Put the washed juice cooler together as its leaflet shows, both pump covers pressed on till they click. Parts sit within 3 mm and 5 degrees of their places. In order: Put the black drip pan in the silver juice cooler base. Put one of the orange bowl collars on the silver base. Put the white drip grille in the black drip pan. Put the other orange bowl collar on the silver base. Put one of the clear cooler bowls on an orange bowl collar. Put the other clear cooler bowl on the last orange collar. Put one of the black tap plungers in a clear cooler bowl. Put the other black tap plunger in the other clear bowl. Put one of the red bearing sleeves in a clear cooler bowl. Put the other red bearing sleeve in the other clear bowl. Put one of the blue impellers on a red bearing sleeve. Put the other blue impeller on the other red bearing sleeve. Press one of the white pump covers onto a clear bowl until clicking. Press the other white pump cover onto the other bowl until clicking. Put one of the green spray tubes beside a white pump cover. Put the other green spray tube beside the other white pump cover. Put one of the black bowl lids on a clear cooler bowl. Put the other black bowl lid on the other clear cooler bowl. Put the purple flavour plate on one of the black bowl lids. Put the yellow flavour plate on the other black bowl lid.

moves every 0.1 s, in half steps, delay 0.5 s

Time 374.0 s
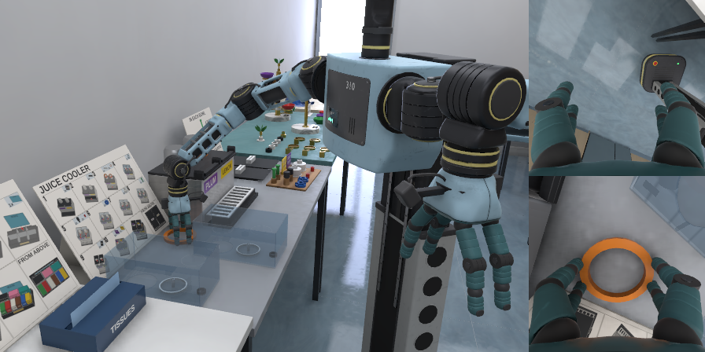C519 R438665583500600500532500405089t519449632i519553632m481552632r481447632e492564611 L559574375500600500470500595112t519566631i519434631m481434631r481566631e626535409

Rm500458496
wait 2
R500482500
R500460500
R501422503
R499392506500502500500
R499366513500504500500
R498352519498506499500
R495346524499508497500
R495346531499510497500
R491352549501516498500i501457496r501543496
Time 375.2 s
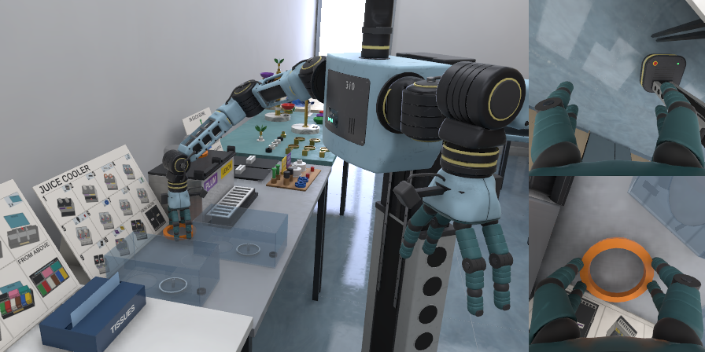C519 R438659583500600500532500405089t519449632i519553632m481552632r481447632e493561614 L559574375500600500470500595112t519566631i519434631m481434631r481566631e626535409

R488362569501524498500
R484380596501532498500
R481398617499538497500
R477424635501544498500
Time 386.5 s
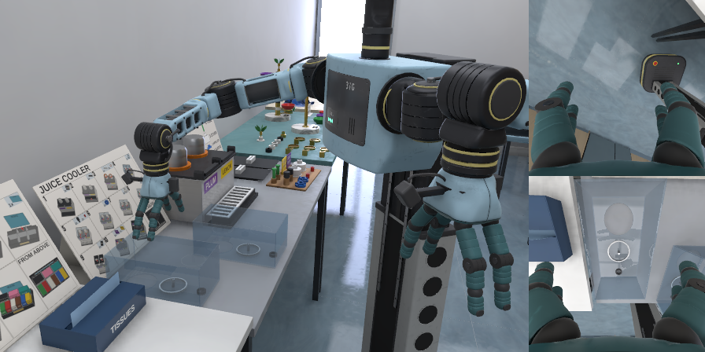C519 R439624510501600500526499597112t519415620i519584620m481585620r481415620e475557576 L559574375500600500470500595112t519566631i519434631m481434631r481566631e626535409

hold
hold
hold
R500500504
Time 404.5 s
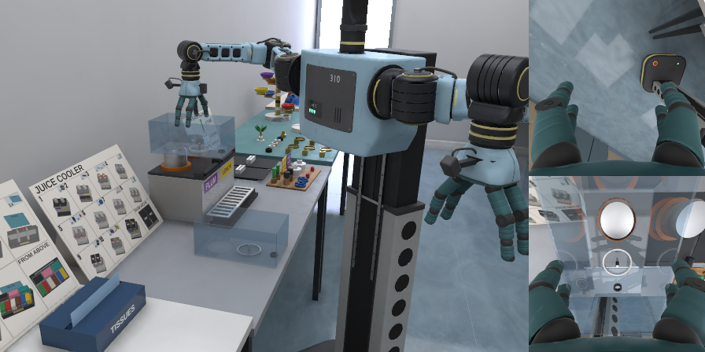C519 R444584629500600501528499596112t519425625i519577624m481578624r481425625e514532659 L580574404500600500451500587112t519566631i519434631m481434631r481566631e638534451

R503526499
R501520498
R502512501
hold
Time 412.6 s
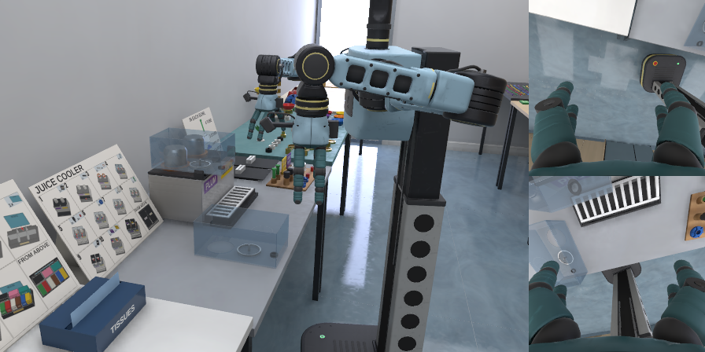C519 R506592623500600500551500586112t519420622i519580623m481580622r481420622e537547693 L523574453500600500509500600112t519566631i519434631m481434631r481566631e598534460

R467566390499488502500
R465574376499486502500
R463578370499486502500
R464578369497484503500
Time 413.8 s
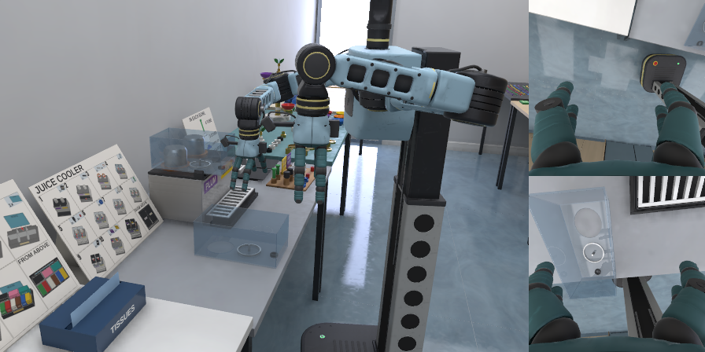C519 R492620578502600501535498594112t519415620i519585620m481585620r481415620e516559653 L523574454500600500509500600112t519566631i519434631m481434631r481566631e598534460

hold
hold
hold
R502512501500502500500
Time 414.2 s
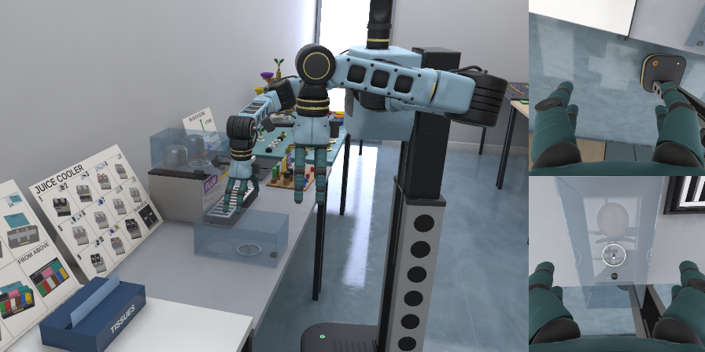C519 R487629562501600501529499596112t519415620i519585620m481585620r481415620e517563633 L523574453500600500509500600112t519566631i519434631m481434631r481566631e598534460

R504528500
R504544500
R504554500
R502552501
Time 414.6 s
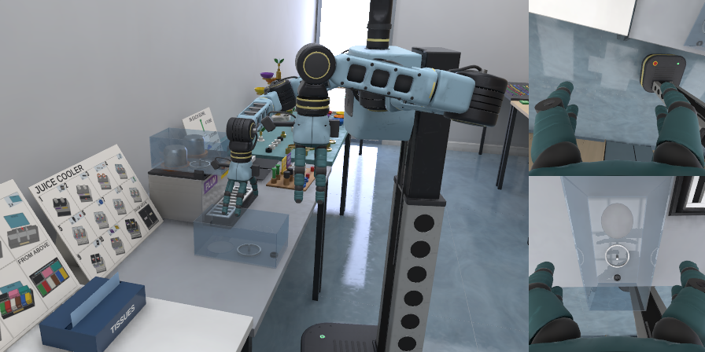C519 R487630561500600500529500596112t519415620i519585620m481585620r481415620e517563631 L523574454500600500509500600112t519566631i519434631m481434631r481566631e598534460

R504544502
R503526503
hold
hold
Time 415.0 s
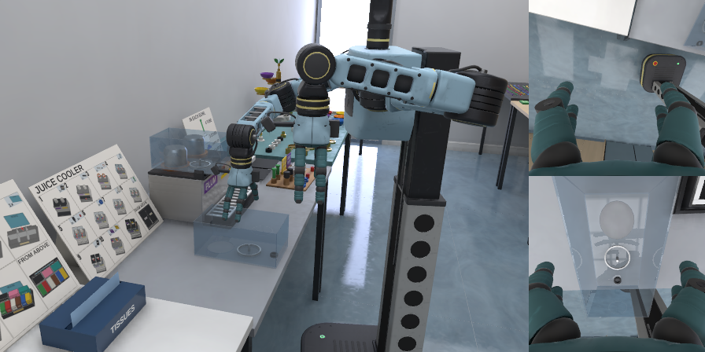C519 R487635561500600500530500596112t519415620i519585620m481585620r481415620e518565630 L523574454500600500509500600112t519566631i519434631m481434631r481566631e598534460

R502500501t500506504i500494504m500494504r500506504
Rt500512508i500488508m500488508r500512508
Rt500512507
Rt500504503i500503498m500504498r500508505
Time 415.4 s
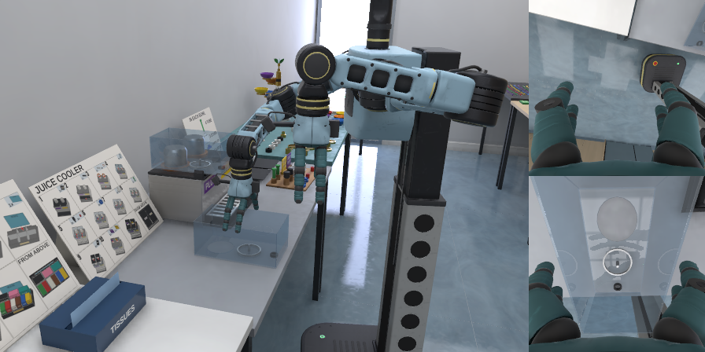C519 R487642561500600500530500595112t519415620i519585620m481585620r481415620e520568628 L523574454500600500509500600112t519566631i519434631m481434631r481566631e598534460

Rt500507503i500488505m500488505r500510504
Rt500519507i500468511m500468511r500528509
Rt500531509i500449512m500448512r500545510
Rt500533508i500445510m500445510r500550508
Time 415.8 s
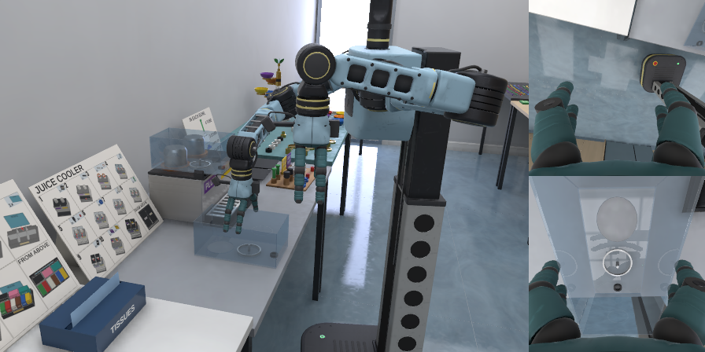C519 R487643561500600500530500595112t519422624i519580623m481580623r481422624e520568628 L523574454500600500509500600112t519566631i519434631m481434631r481566631e598534460

hold
hold
Rr500549508
hold
hold
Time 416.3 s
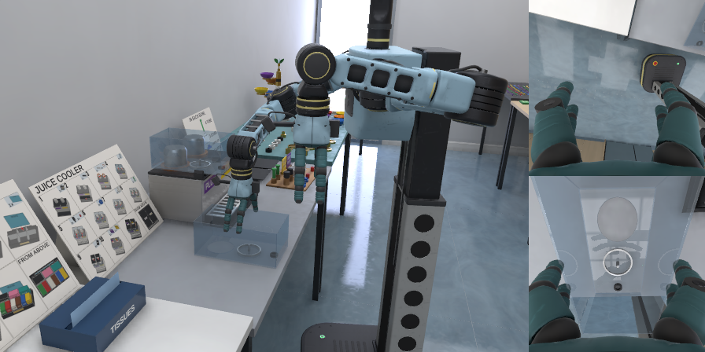C519 R487642561500600500530500596112t519424625i519579623m481579624r481424625e520568628 L523574454500600500509500600112t519566631i519434631m481434631r481566631e598534460

hold
R503486503
R503464503
R498424508
R498390514
R495362524
R495348531
R491342533i500445509m500445509r500548508
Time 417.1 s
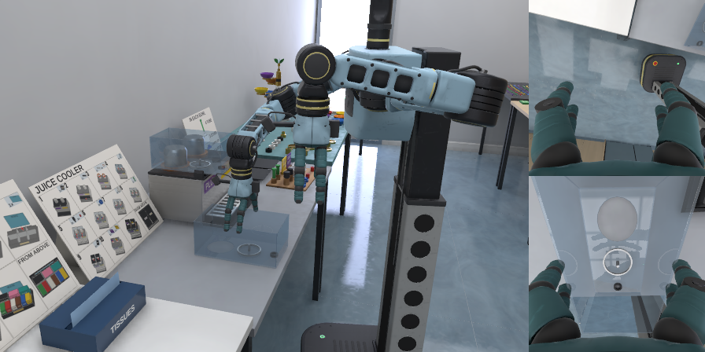C519 R487641561500600500530500596112t519426625i519578624m481578624r481425626e520568628 L523574454500600500509500600112t519566631i519434631m481434631r481566631e598534460

R491342533
R492342532
R494342532
R492342536e492418516
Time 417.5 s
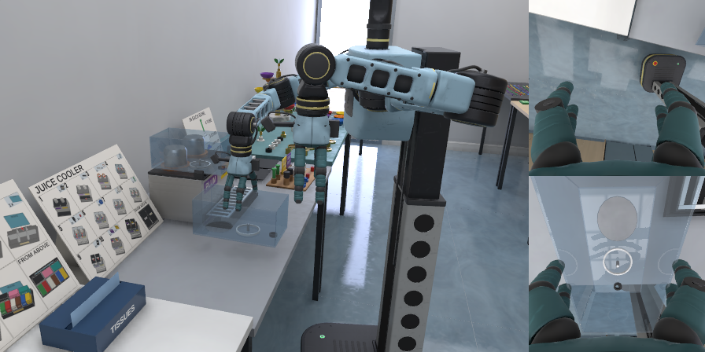C519 R486623564499600500530501595112t519426625i519578624m481578624r481425626e516561634 L523574454500600500509500600112t519566631i519434631m481434631r481566631e598534460

R491346542e498402519
R485360561e505396536
R478378585e514402555
R469418614r500547508e519436577
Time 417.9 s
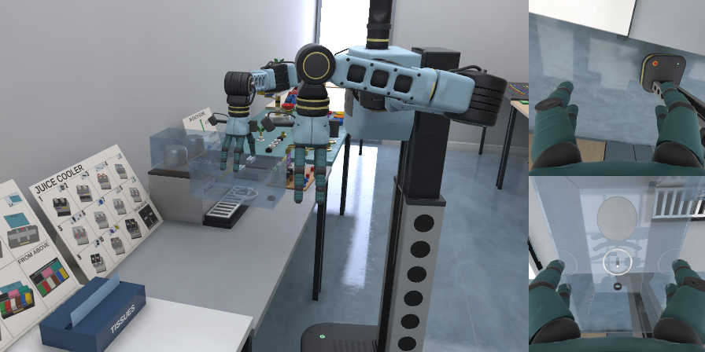C519 R485596569499600499530501595112t519425625i519578624m481578624r481425626e513549640 L523574454500600500509500600112t519566631i519434631m481434631r481566631e598534460

R461454636
R457482650
R455492653e531488589
R458496652e537488586
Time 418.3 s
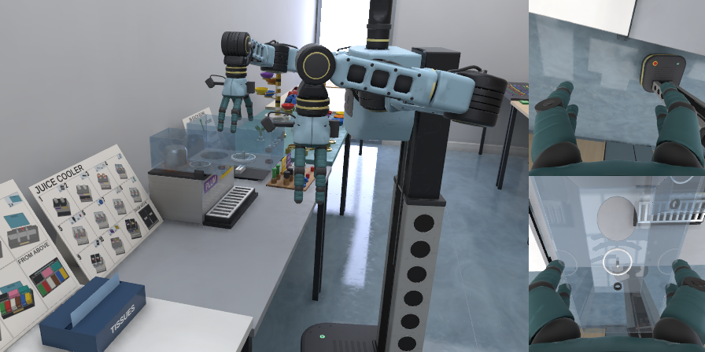C519 R483574575499600500530500596112t519425625i519578624m481578624r481425626e512534645 L523574454500600500509500600112t519566631i519434631m481434631r481566631e598534460

R458494652502500501500
R458494652
R458496652
R457498654
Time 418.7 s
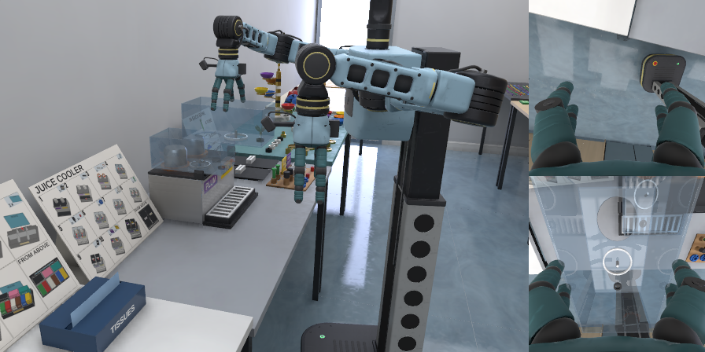C519 R475564600500600499529501596112t519425625i519578624m481578624r481425626e516527660 L523574454500600500509500600112t519566631i519434631m481434631r481566631e598534460

R457498654
R458502652t500533508i500445509m500445509r500546508
R459512646502500501500
R468544617
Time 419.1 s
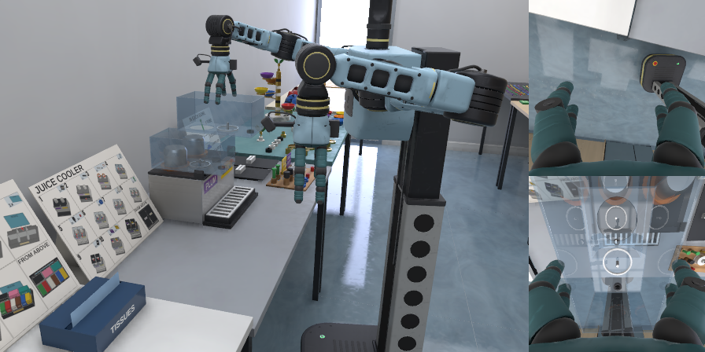C519 R467564626500600499529501596112t519425625i519578624m481578624r481425626e523526675 L523574454500600500509500600112t519566631i519434631m481434631r481566631e598534460

R478572585
R490578546
R497564521
R502538505
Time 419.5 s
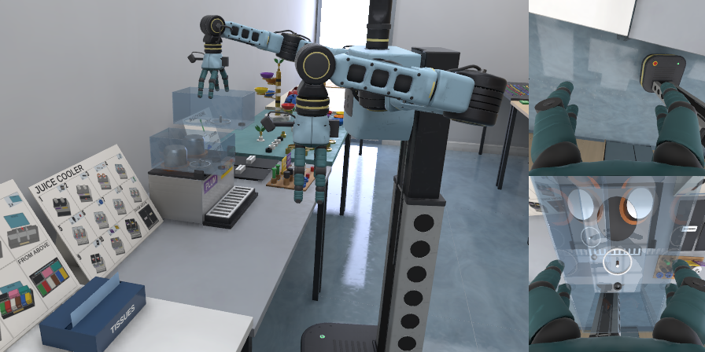C519 R459564652500600499529501596112t519425625i519578624m481578624r481425625e527527682 L523574454500600500509500600112t519566631i519434631m481434631r481566631e598534460

hold
hold
hold
Rt500533509i500444509r500545509
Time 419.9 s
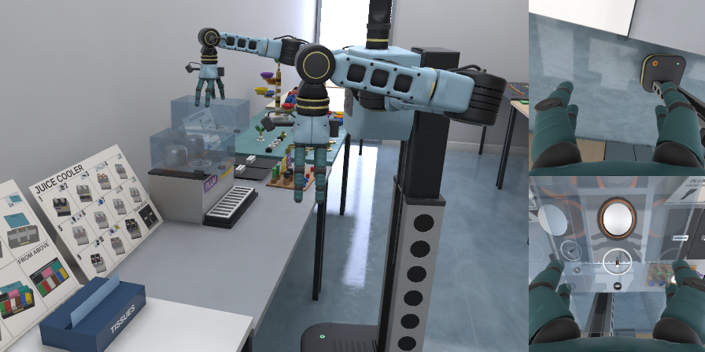C519 R455576666500600499528500596112t519425625i519578624m481578624r481425625e529532685 L523574454500600500509500600112t519566631i519434631m481434631r481566631e598534460

hold
hold
hold
R503494499
hold
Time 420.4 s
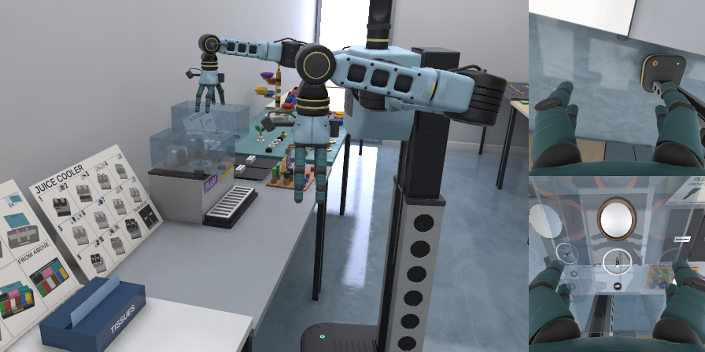C519 R455579667500600500529500596112t519425625i519578624m481578624r481425625e529534686 L523574454500600500509500600112t519566631i519434631m481434631r481566631e598534460

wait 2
R503506499501500498500
R501516498
R501528498499498497500m500444509r500544509
R503534499
R504536500
R504536502
